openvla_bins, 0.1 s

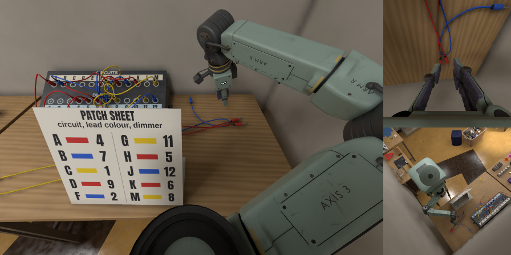R 122 -111 556, 26 47 84, -10 -85 51, 28. Base. Head -2 47. Camera 1311, 0 -68 -73

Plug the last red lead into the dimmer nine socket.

138 137 138 125 134 126 59 128 128 128 128 128
